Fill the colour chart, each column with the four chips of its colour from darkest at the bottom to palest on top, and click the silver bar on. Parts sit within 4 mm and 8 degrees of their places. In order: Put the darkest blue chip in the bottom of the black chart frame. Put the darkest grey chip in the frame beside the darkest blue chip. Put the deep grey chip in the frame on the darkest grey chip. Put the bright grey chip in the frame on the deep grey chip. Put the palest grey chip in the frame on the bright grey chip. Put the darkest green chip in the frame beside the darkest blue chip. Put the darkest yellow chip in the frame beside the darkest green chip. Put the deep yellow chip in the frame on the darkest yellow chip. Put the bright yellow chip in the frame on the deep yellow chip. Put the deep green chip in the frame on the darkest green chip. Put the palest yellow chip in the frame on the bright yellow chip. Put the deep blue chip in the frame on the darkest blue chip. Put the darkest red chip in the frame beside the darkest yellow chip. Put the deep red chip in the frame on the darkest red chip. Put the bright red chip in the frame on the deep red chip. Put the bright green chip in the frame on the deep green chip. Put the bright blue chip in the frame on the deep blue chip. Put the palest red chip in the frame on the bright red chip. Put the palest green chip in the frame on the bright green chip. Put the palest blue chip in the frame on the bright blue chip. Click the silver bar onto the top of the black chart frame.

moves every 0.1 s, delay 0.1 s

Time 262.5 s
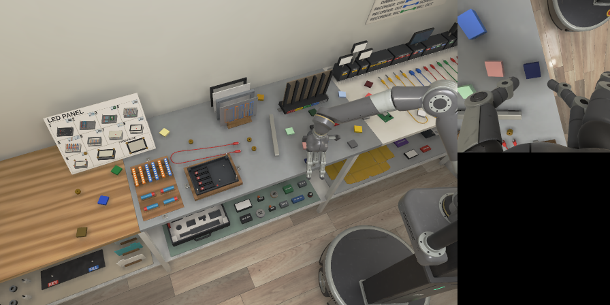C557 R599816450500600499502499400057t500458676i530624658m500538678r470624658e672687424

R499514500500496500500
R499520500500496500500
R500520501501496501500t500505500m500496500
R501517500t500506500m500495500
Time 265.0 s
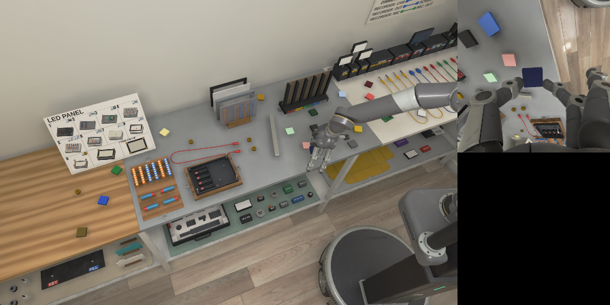C557 R601802453479597515492513401036t500468676i530604672m500527678r470604672e683674415

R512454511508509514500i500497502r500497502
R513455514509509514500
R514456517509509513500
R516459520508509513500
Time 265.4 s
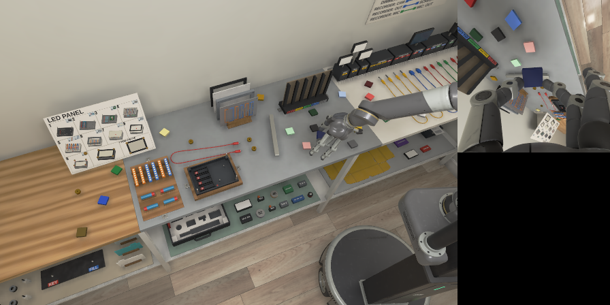C557 R606781459462587531474523406036t500468676i530601674m500527678r470601674e696661399

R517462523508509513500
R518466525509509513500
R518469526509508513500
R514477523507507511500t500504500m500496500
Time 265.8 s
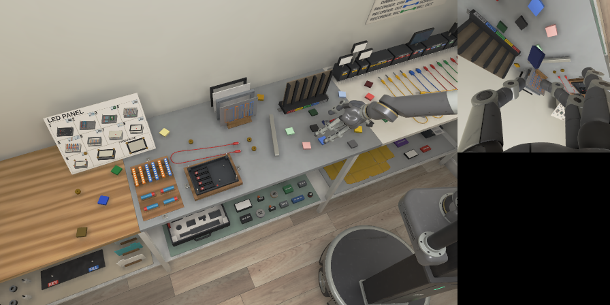C557 R613765469451573548457527414026t500472675i530600674m500522676r470600674e704655385

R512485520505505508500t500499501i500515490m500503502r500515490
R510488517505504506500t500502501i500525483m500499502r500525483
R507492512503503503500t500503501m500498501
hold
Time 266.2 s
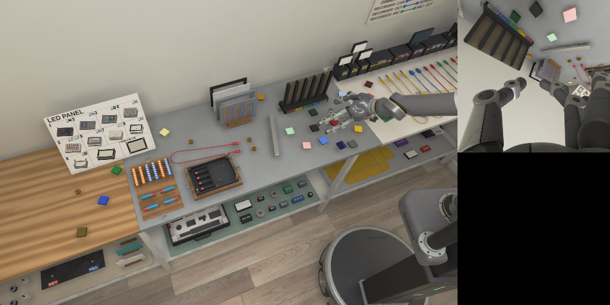C557 R617758478447564556447527420025t500474675i530618663m500521678r470618663e705654379

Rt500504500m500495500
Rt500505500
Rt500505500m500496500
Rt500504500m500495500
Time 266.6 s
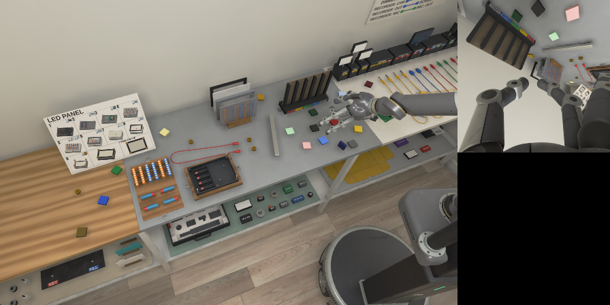C557 R617758478447563557447528420015t500479676i530623659m500516678r470623659e705654379

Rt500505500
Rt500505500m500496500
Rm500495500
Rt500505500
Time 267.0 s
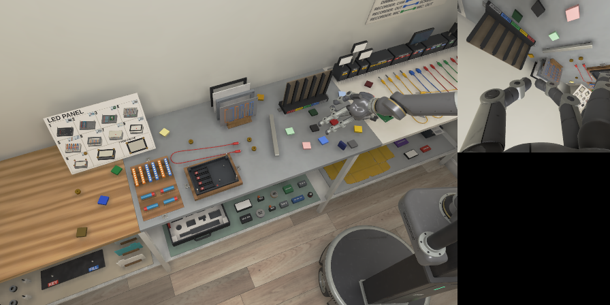C557 R618758478448563557447528420005t500484676i530623659m500512678r470623659e705654379

Rt500504500m500495500
Rt500492500m500510500
R501498499499500500500t500483500m500520500
R502496499t500475500m500527500
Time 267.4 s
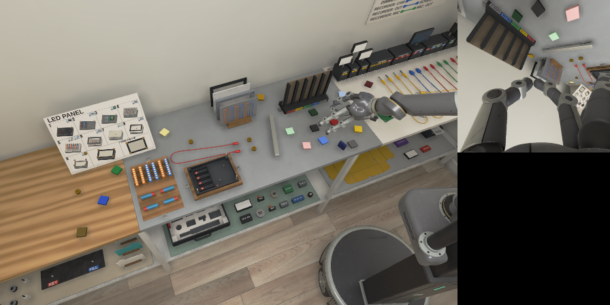C557 R617758478448564557447528420006t500484676i530623659m500512678r470623659e705654379

R504495500499501500500t500479500m500522500
R503496500499501499500t500486500
R502497500
R502497500499500500500
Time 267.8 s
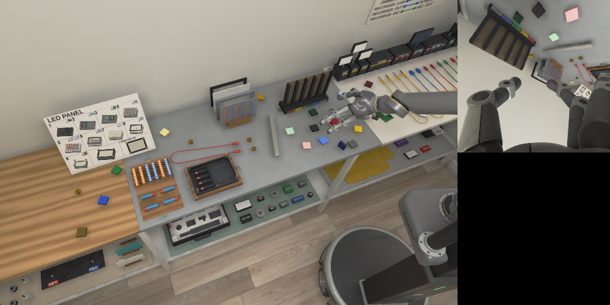C557 R619756478449565556446527420053t500461676i530623659m500537678r470623659e707653379

R503496500498501500500e510500503
R507503500496502498500e510500507
R512513500493504496500e508501512
R515521499491505495500
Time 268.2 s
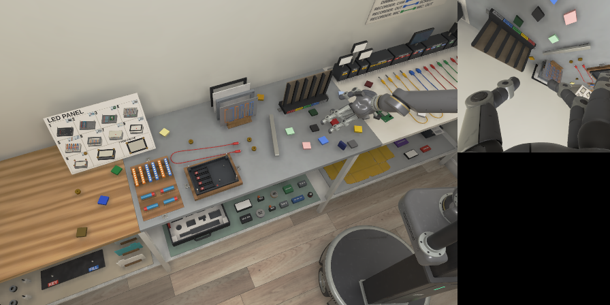C557 R621756478451568555445525420056t500460676i530623659m500538678r470623659e709653380

R515527499489506495500
R516533499487507494500
R517537500486508492500
R517538500485509492500
